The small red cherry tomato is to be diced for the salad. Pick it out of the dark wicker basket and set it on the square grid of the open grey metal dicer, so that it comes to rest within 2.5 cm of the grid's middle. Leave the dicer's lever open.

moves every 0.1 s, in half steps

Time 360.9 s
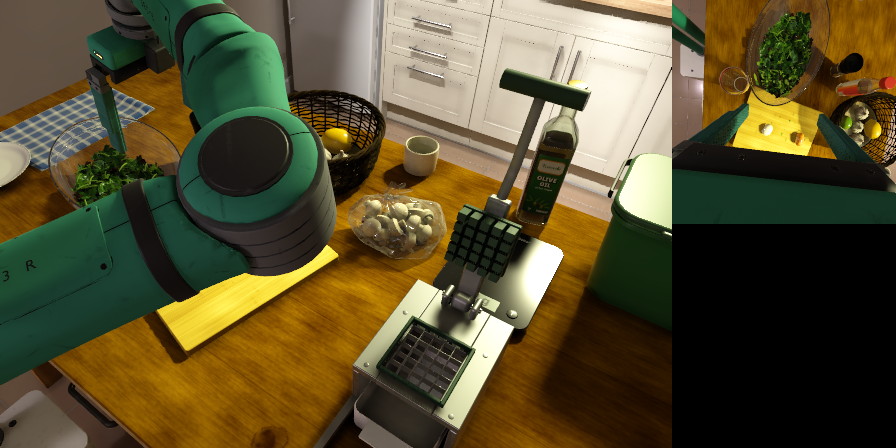C544 R426606418483597519562496579128e483561321

hold
R511504506500504500500
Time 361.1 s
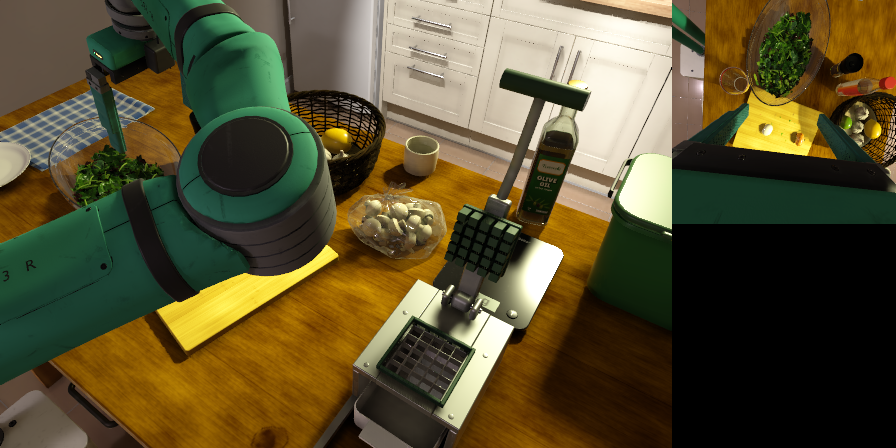C544 R427607418483597519562496579128e482561321

R528512516500508500484
R547520529500514500500
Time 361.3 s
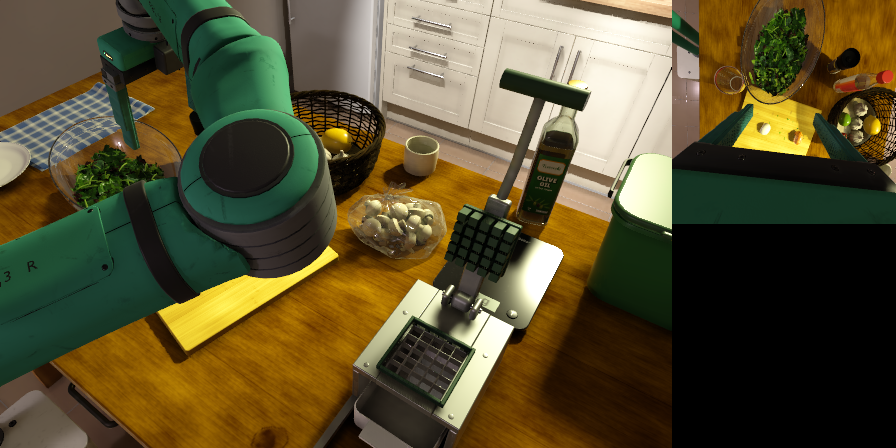C544 R430608420484597519565496576112e483561321

R563524538499522497483
R574526544499530497500
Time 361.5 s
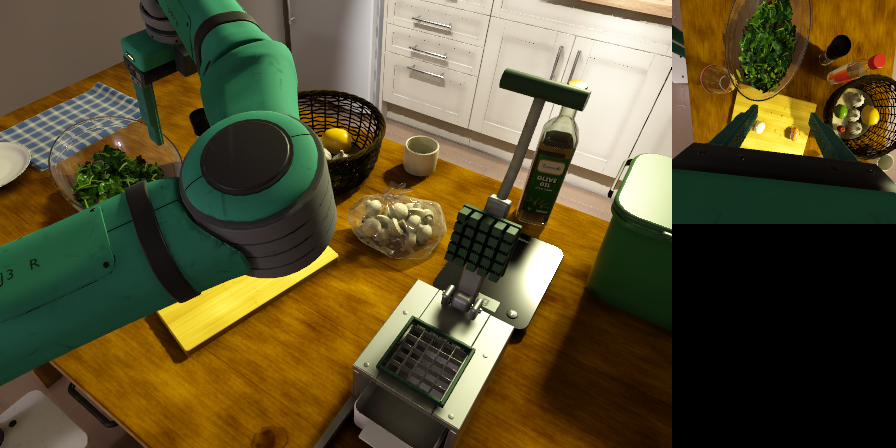C544 R438611425486597520572496570095e482562322

R576524545499534497484
R574522542499536497500
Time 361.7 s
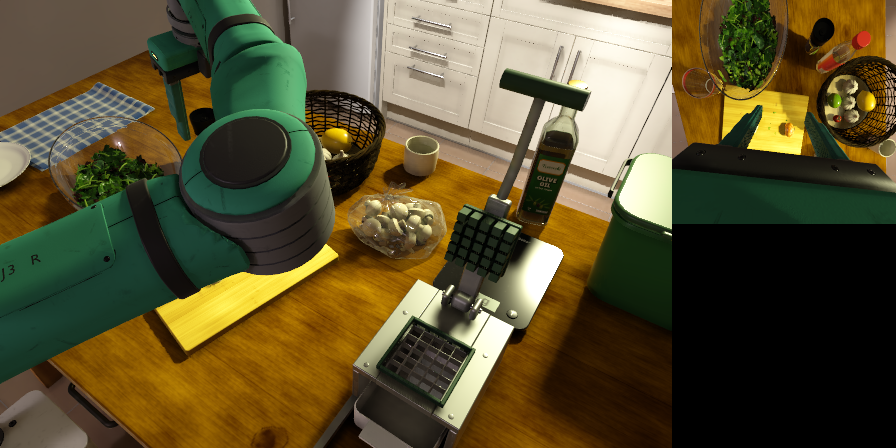C544 R446614430489597520580496560079e482563324

R571518541499538497483
R569518540501538498500
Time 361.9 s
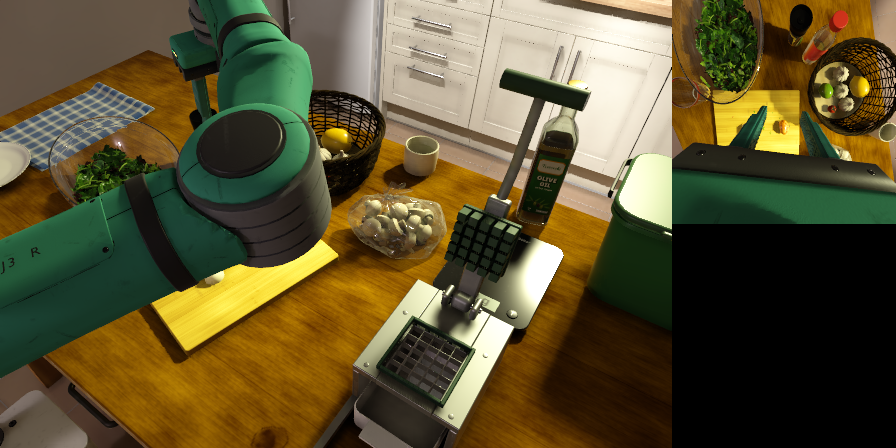C544 R453616434492597521588497548062e481563325

R565516539501536496484
R566516537499536496500
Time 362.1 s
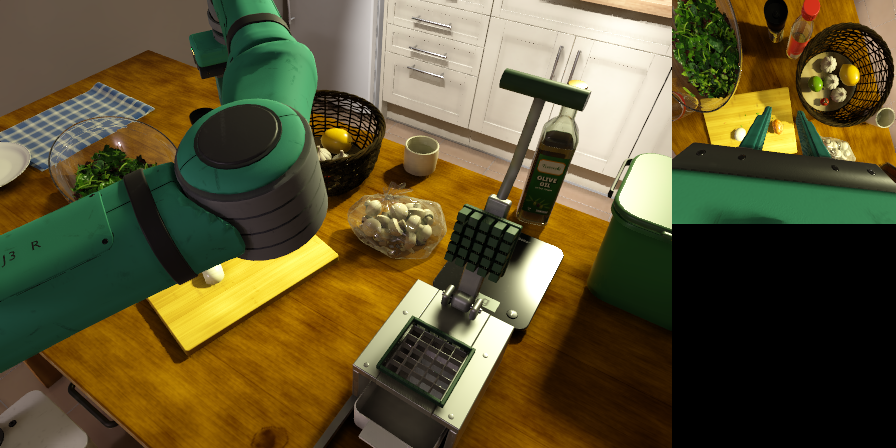C544 R460618438496598522593496536046e480563328

R564516536499536497500
R566520535499536497500
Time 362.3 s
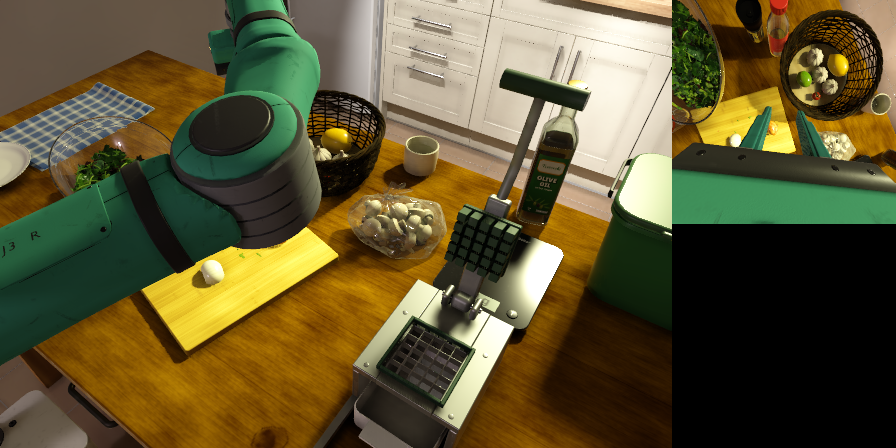C544 R467620442499598521597496523046e479562331

R568520538499536497500
R569526538499536497500
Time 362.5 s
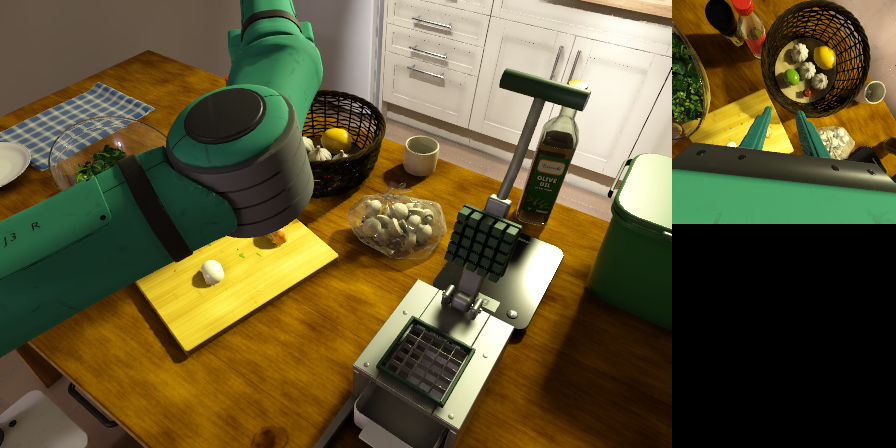C544 R475622446502598520599496510046e477563335

R571532541499536497500
R565540539499534497500
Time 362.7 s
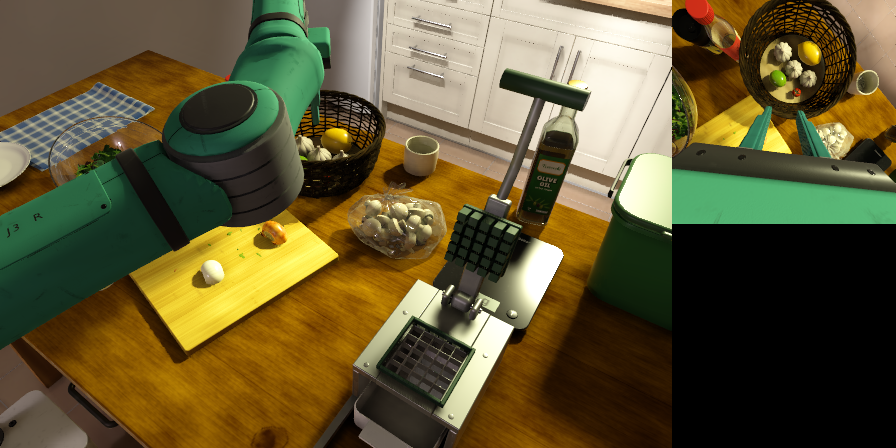C544 R482626450505598518600495497046e475565339

R554546533499528497500
R540548524501520498500
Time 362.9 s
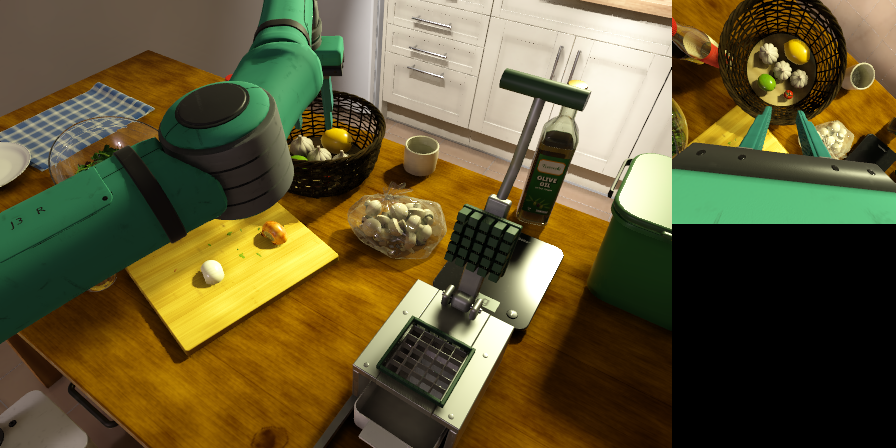C544 R488631454507598517599495487046e472567345

R524544517501514498500
R509528510501508498500
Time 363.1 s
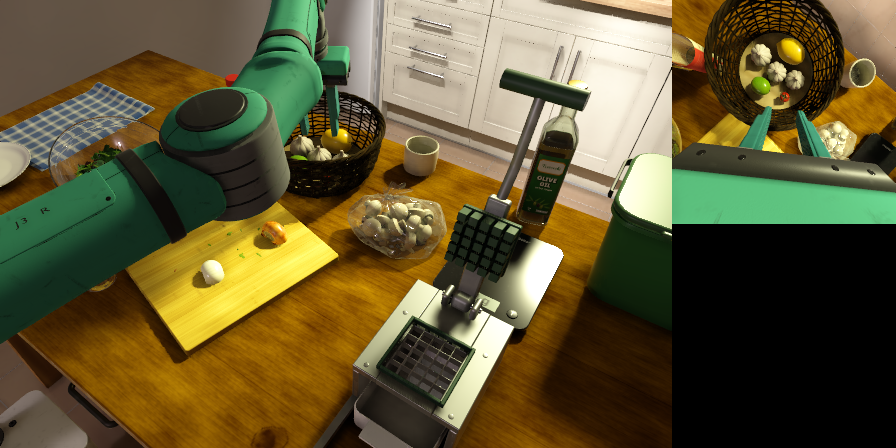C544 R490635455508598517598495483046e471570347

hold
R500502500
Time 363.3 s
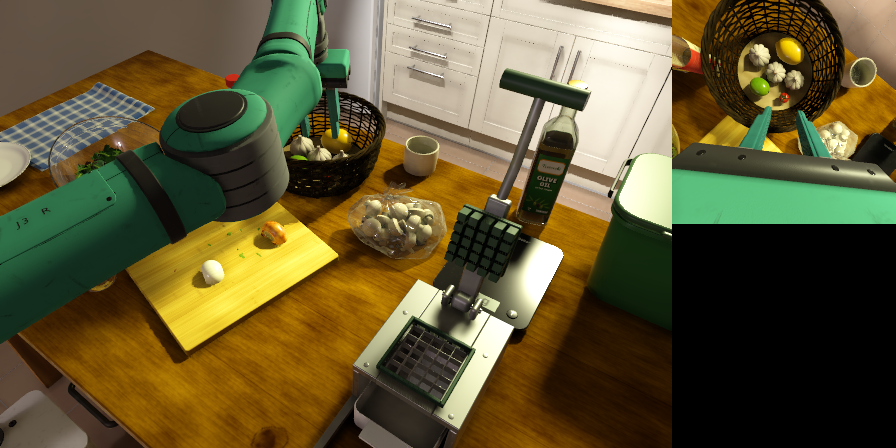C544 R490636455508598517598495482046e470571347

hold
hold
R501512503
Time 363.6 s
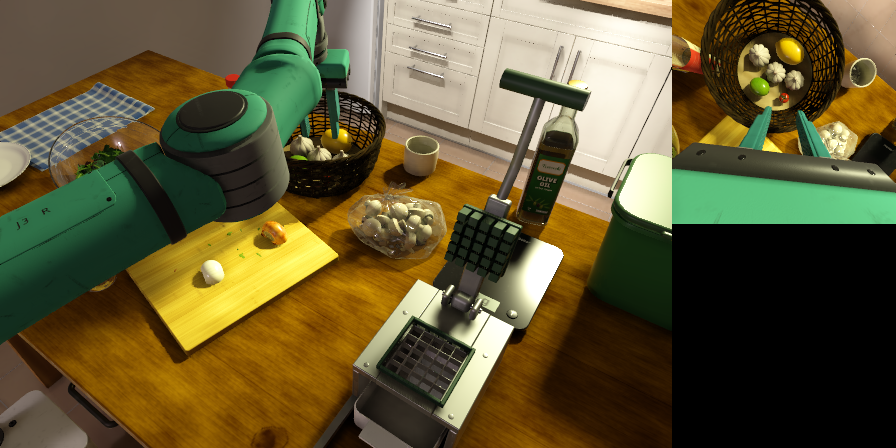C544 R490636455509598517598494482046e471571347

R502532507502502501500
R502554511
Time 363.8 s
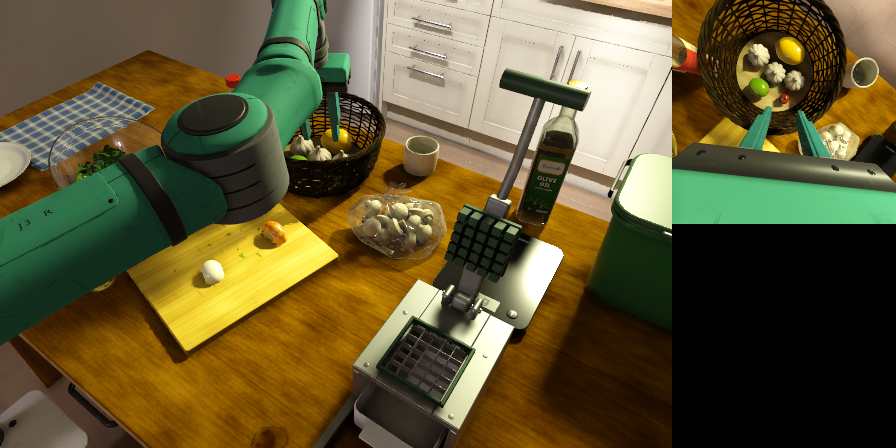C544 R490639456508598517598495482046e470573348

R506570515503504499500
R507578517
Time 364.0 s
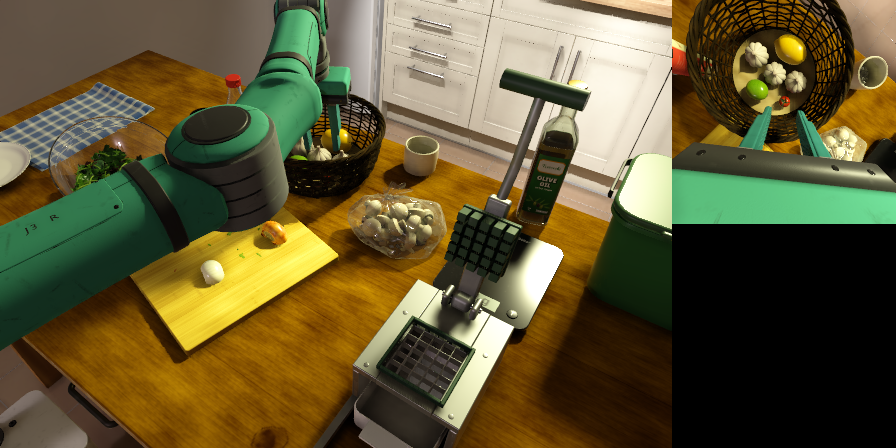C544 R490645457508598518598495481046e470577349

R510576514501504498500
R508568513
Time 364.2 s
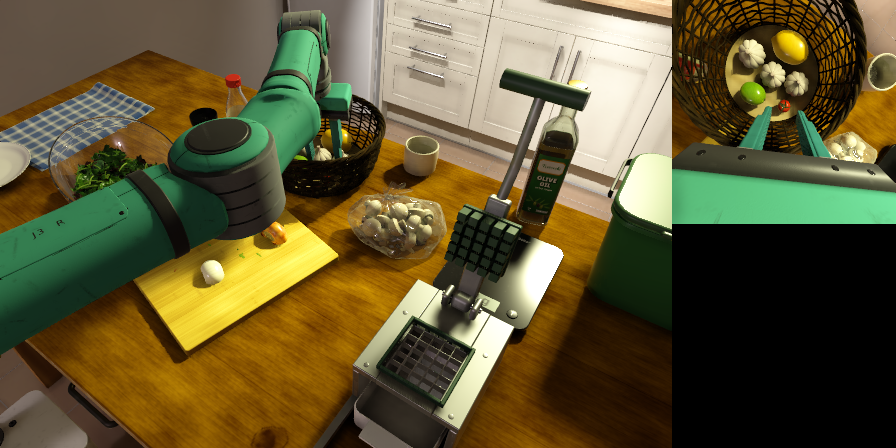C544 R492655459509598518598494479046e469581351

R504560512
R506550508
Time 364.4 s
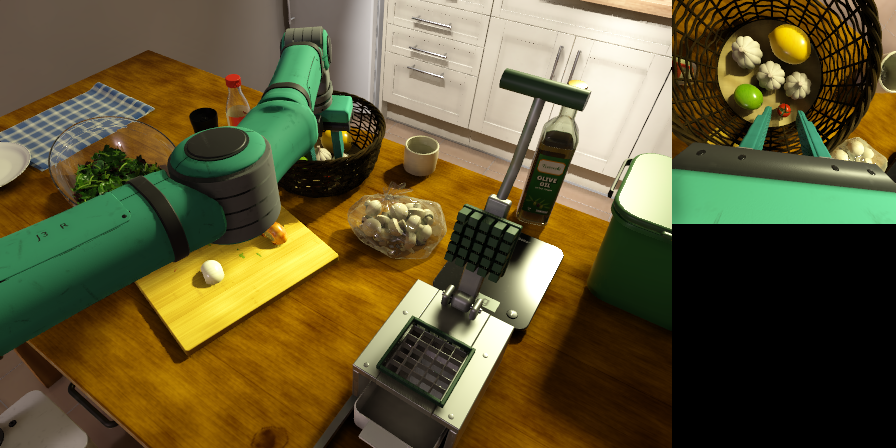C544 R492662461510598518598494479046e467585353

R504542506
R504530508
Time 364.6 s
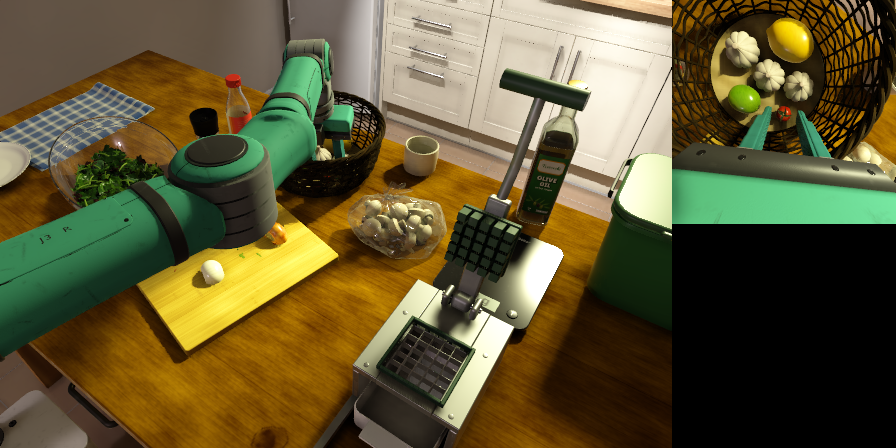C544 R493667461510598518598494479046e466588354

R503524505
R501514503
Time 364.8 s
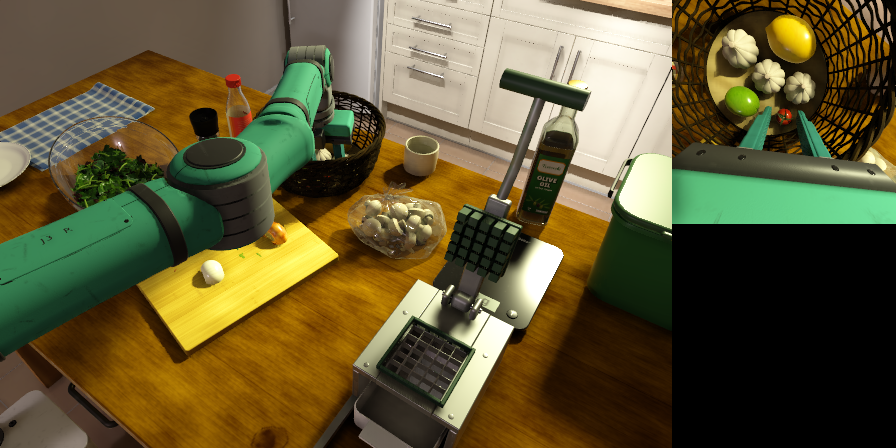C544 R493669462510598518598494479046e465589355

R502504501
hold
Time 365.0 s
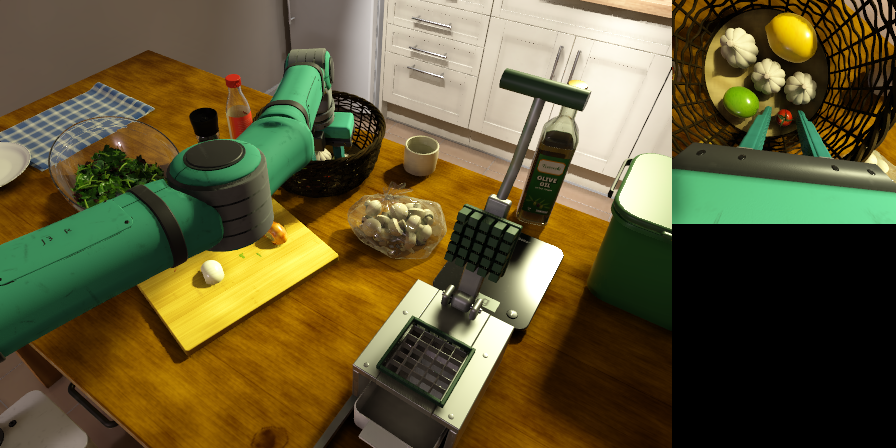C544 R493670462510598518598494479046e465590355

hold
R500500500502500501497
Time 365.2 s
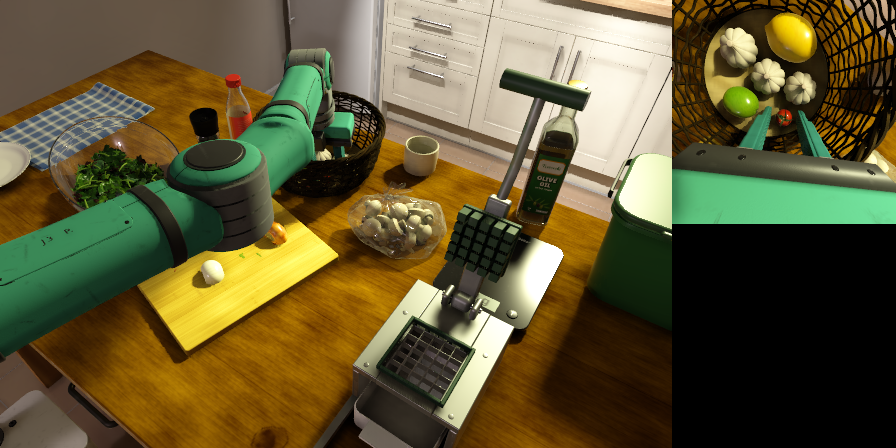C544 R493670462510598518598494479046e465590355

hold
R500500500500500500497
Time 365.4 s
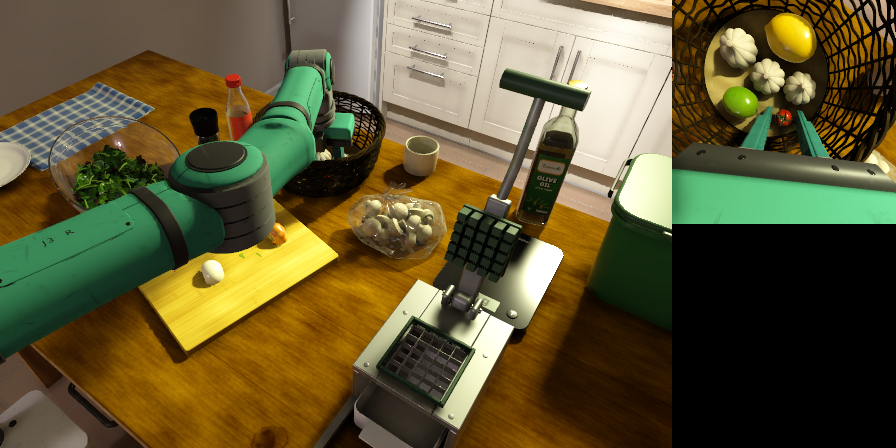C544 R493670462510598519598494479043e465590355

hold
R501498498500500500497
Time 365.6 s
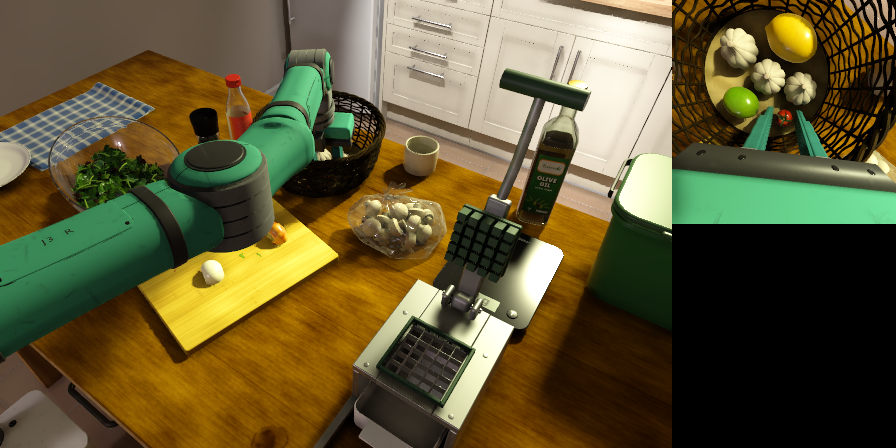C544 R493670462510598518598494479036e465590355

R501498498
R500500500500500500497
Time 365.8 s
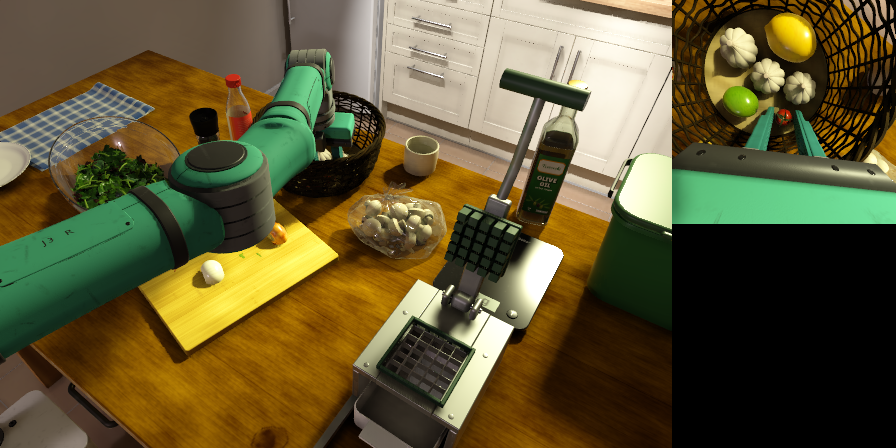C544 R493670462510598518598494479033e465590355

hold
R500500500500500500497
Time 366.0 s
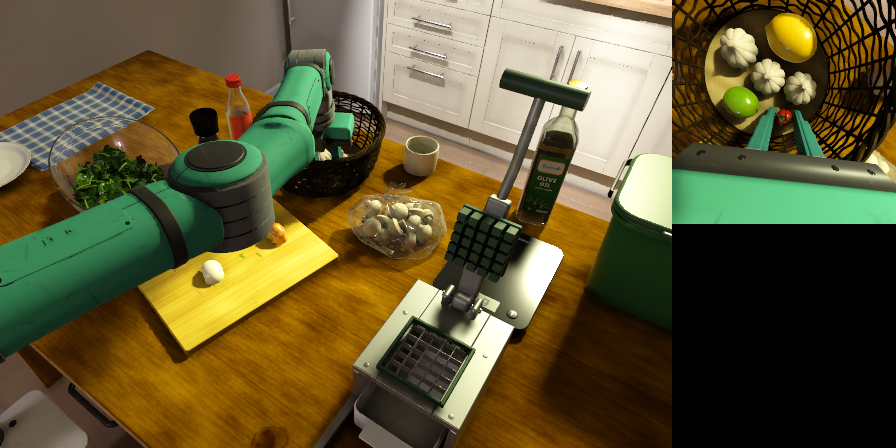C544 R493670462510598518598494479030e465590355

hold
R500498500500500500497
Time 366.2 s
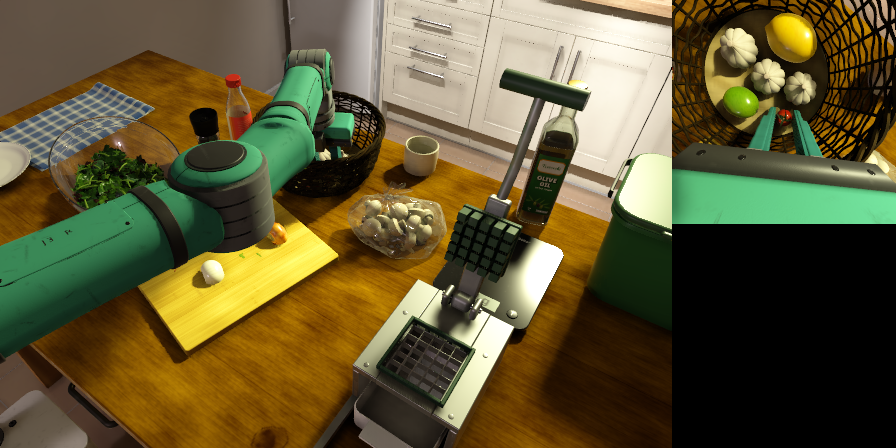C544 R493670462510598518598494479028e465590355

hold
R500500500500500500497
hold
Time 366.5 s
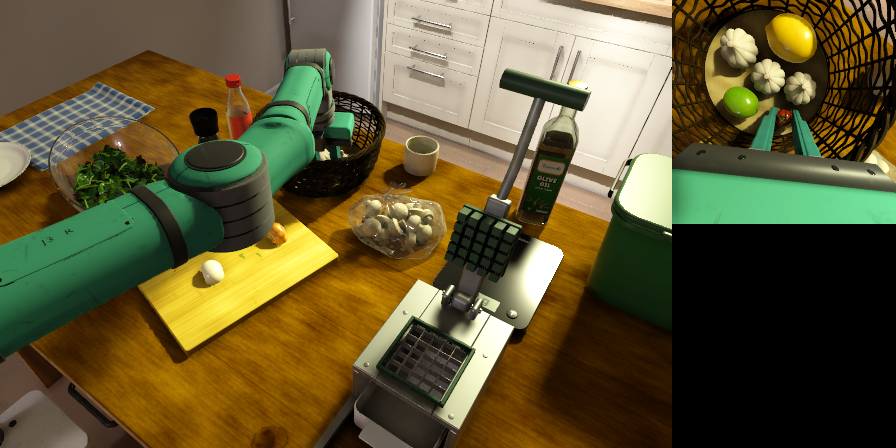C544 R493670462510598518598494479027e465590355

hold
R499490497500500500497
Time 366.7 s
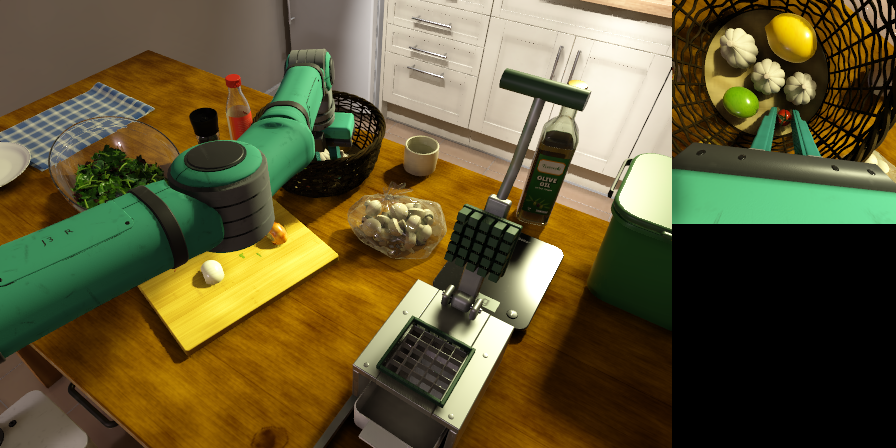C544 R493670462510598518598494479026e465590355

R497474495
R497456491
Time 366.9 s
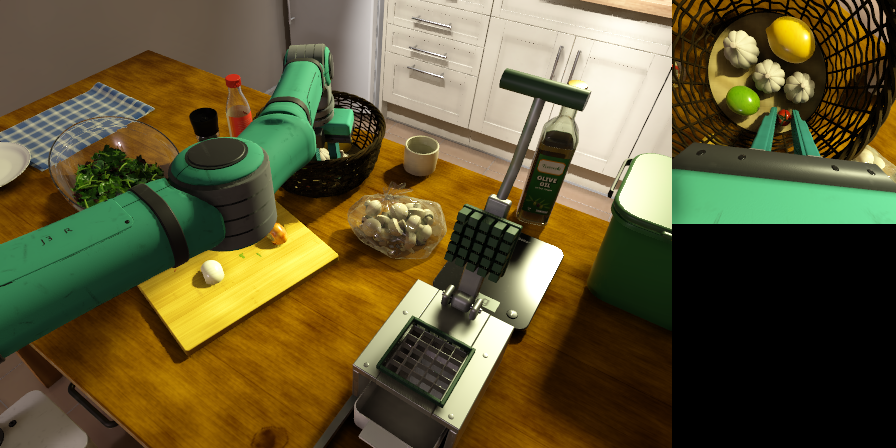C544 R493667462510598518598494479026e466588354

R496442488
R492428485
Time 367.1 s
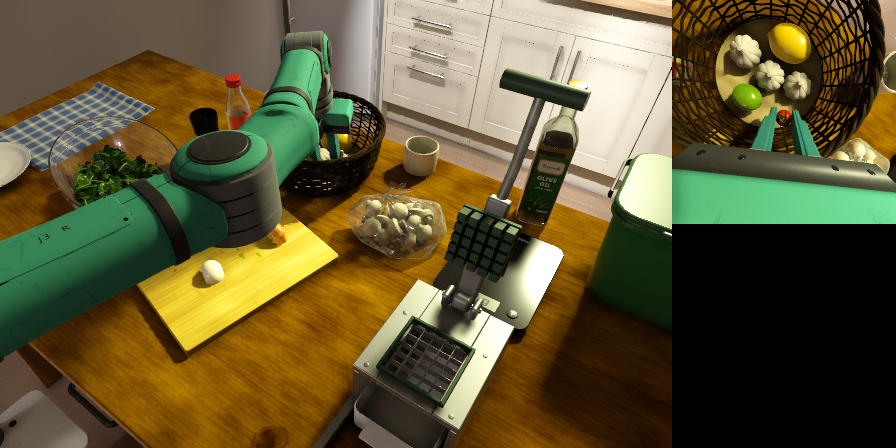C544 R492660460510598518598494479026e468585352

R489412482
R491404476504504499500e527454458
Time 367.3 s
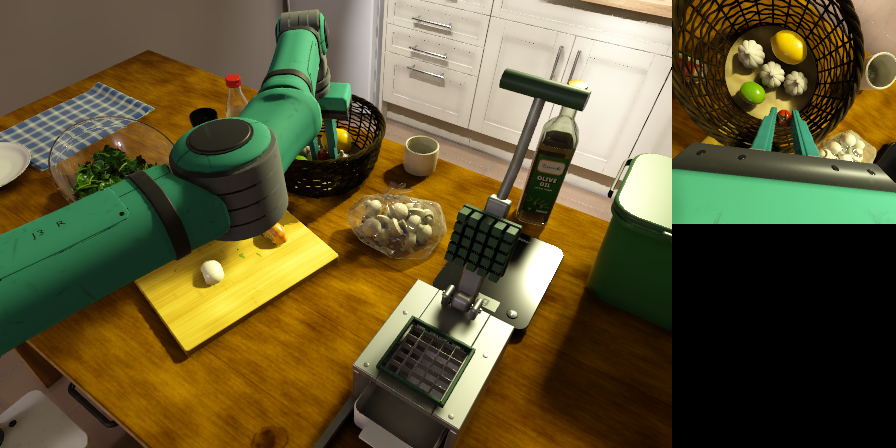C544 R491650458510598519597494478026e470579350

R493400470513508498500
R499404460520512498500
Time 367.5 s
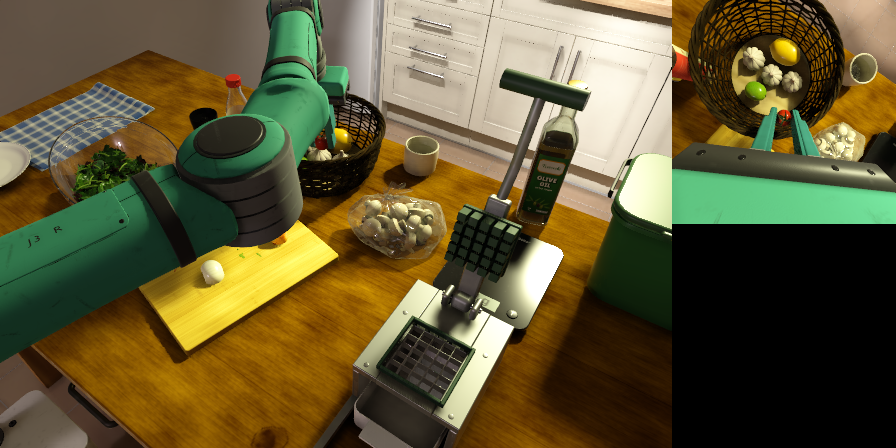C544 R491639455512596525596494474026e474575343

R500408449525516496500
R506420439527518494500
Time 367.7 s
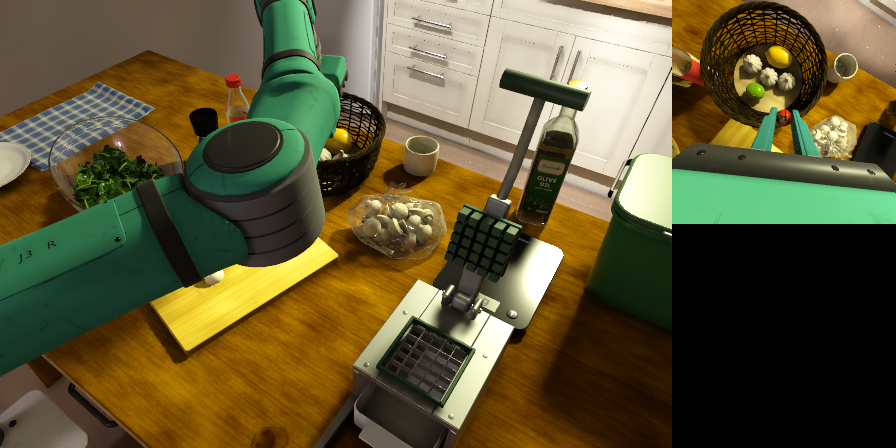C544 R491630449517593533594495467026e480569332

R509436429529518495500
R513452424530518493500
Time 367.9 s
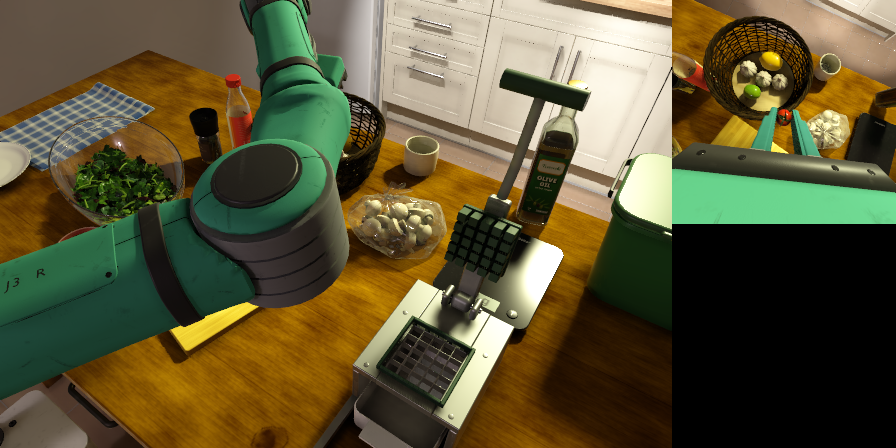C544 R492623441522588542592496461026e485566318

R512466420528518491500
R515476417527520490500
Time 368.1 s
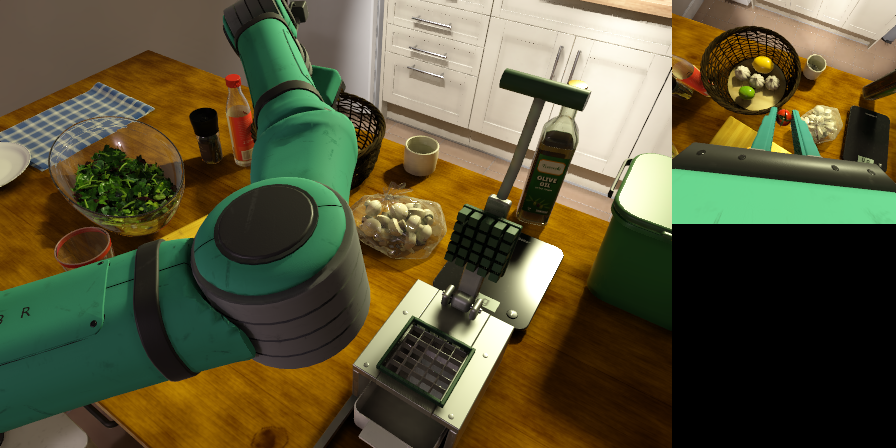C544 R494620432528582549589497454026e488564305

R518484415527520488500e516512385
R519490413525520487500e510524389
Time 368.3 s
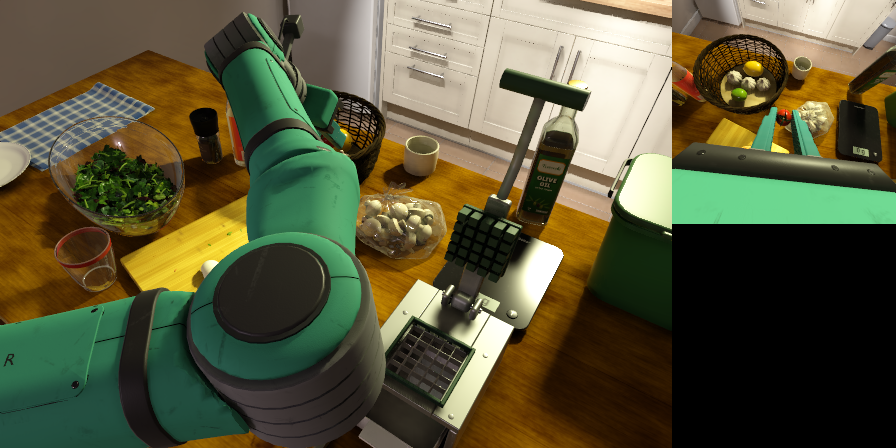C544 R496618423536575555585498447026e490565292

R520494410523522487500
R522500404522524486500
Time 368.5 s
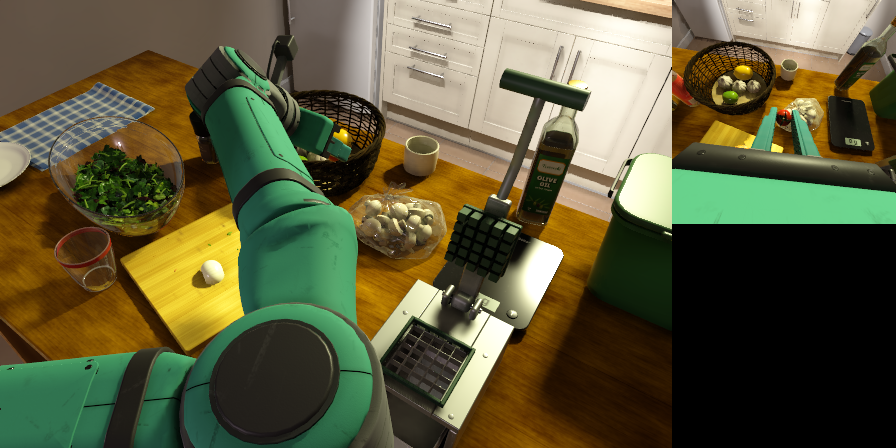C544 R498618413545568558580499440026e490568280

R522504398519526487500
R521506395514528490500
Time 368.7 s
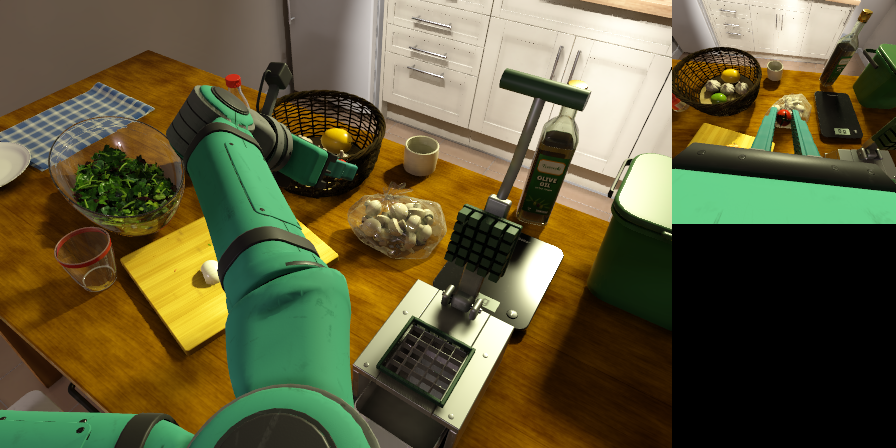C544 R500618402553562558573500432026e490572270

R521508393506528494500e487514426
R522512391501528496500e485504432
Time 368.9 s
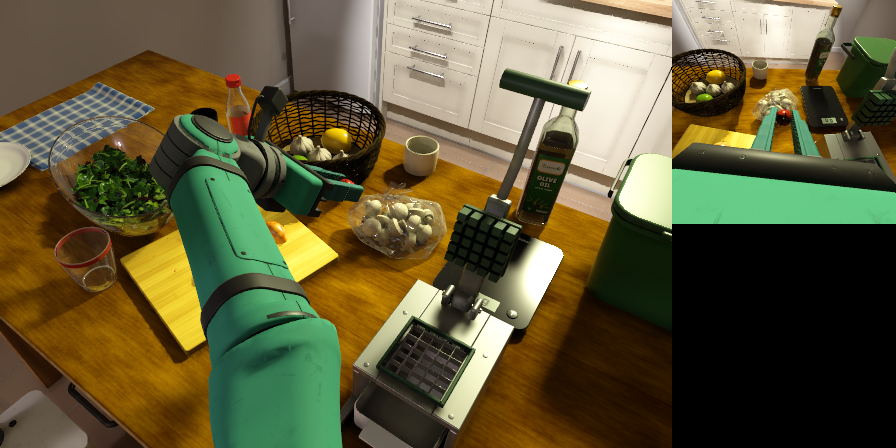C544 R502619390560560553566501425026e489575261

R521512389498528499500e483502433
R521514389498526499500e479504432
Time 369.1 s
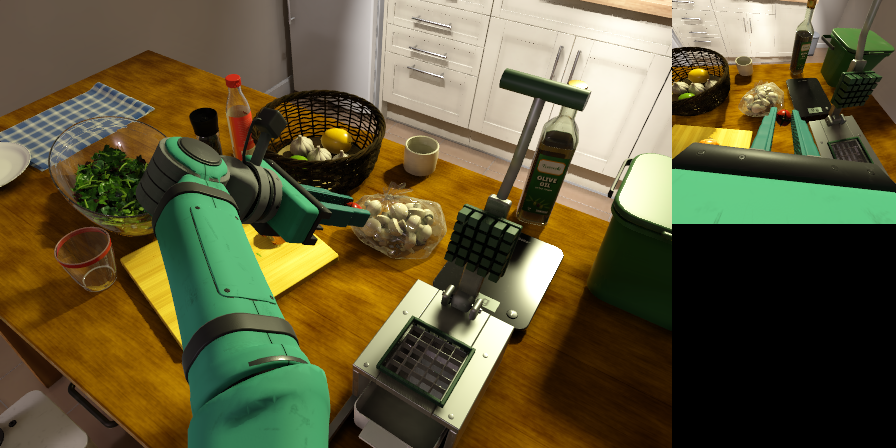C544 R505620378565559547558501419026e487575254

R521514389498526499500e476504428
R521514389497524501500e472504427
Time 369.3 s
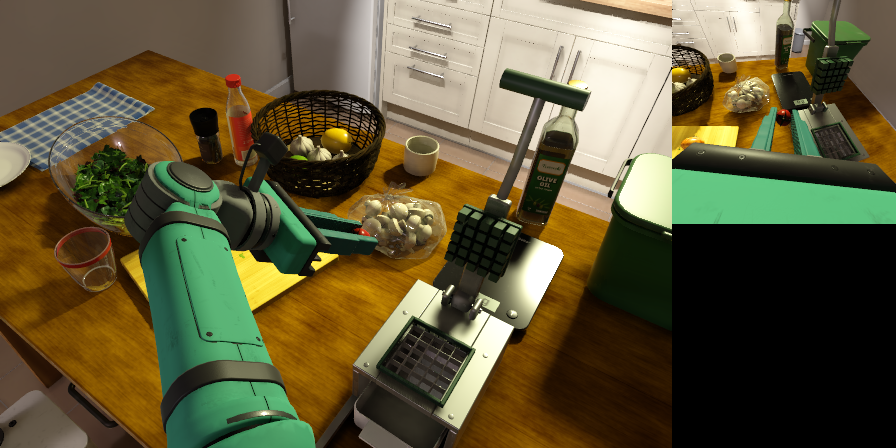C544 R507622366569559541551501414026e484576245

R520514391497522501500e466504425
R522514391497520501500e461506421
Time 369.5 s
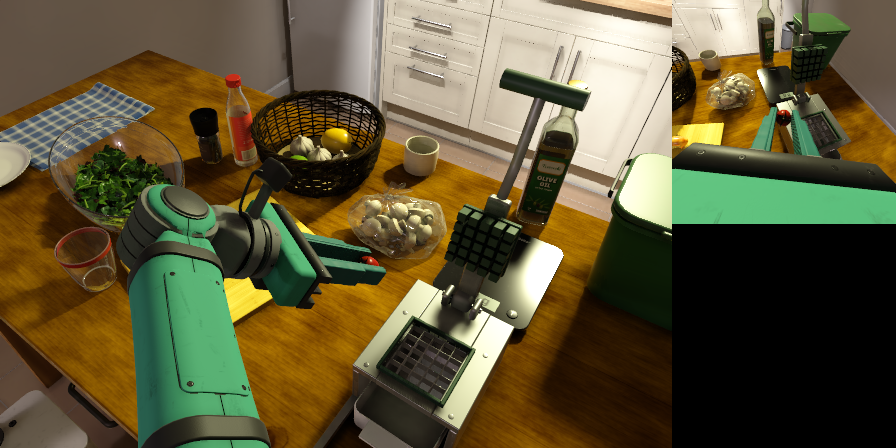C544 R509623354572560536544500410026e480577237

R524516396500518500500e457508422
R527518408500516500500
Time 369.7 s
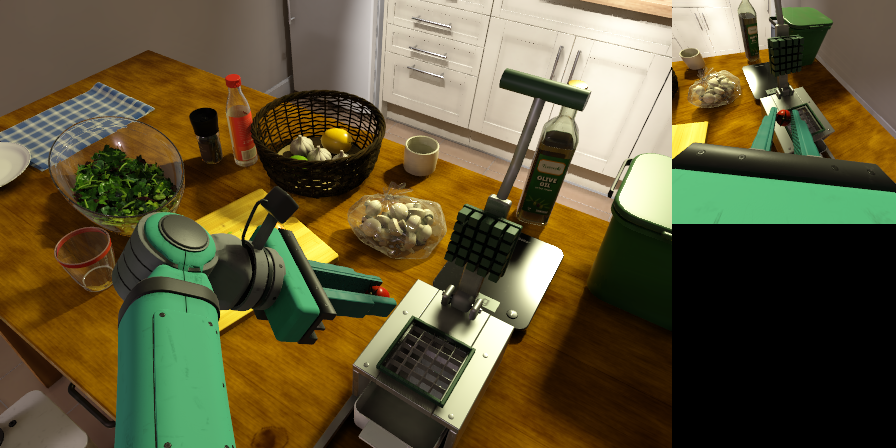C544 R512625343574559531538501408026e475578228

R526522424498512499500
R525524449
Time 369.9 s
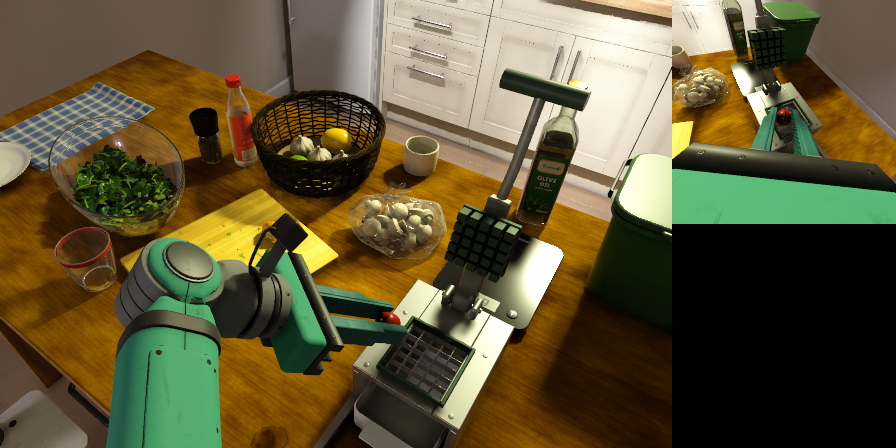C544 R515627336575559528535500406026e471579221

R525526475
R520520492
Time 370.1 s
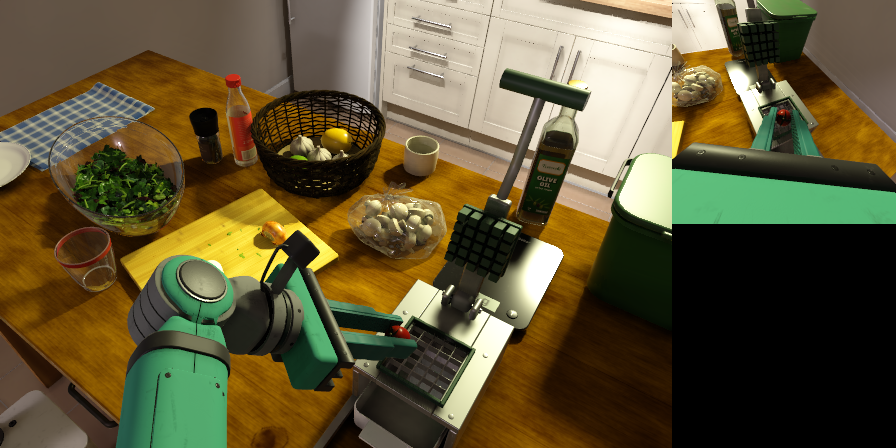C544 R517630334575560528535500406026e469582218

hold
R501502498500502500500
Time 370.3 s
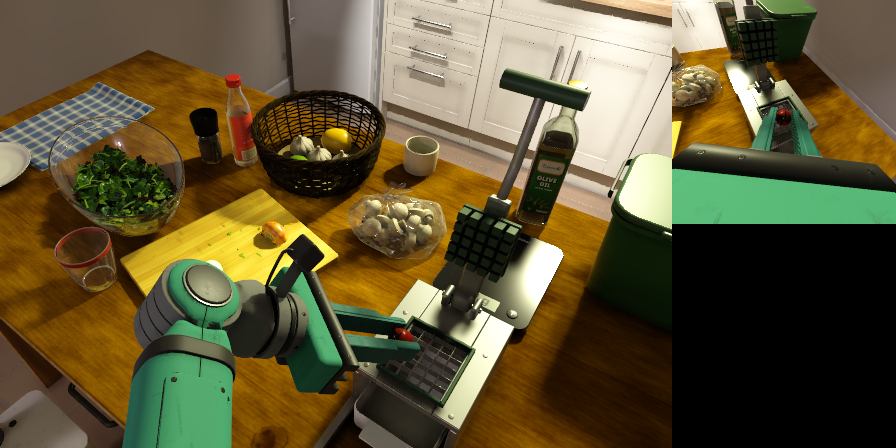C544 R518631334575560528535500406026e469583218

hold
hold
